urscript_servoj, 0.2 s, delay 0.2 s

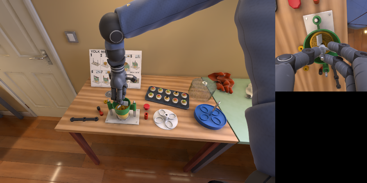R joints 120 22 -109 123 -69 19 37, 589 -4 171, 0 -1 -100, -89 45 0, 9, tips 0 -12 175, 15 24 178, -15 14 175. Torso joints 657. Base. Camera 139 -18 620, 73 -12 -67, -17 -99 0
servoj([2.0971, 0.3792, -1.9049, 2.1516, -1.2044, 0.3350, 0.6526])
rq_move(241)
set_thumb([0.000, -0.012, 0.175])
set_index([0.015, 0.024, 0.178])
set_middle([-0.015, 0.014, 0.175])
set_torso([0.657])
set_base([0.000, 0.000, 0.0000])

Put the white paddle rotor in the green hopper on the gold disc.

servoj([2.0849, 0.3693, -1.9140, 2.1467, -1.2039, 0.3229, 0.6252])
rq_move(255)
set_thumb([0.000, -0.006, 0.173])
set_middle([-0.015, 0.006, 0.172])
set_base([0.000, 0.000, 0.0002])
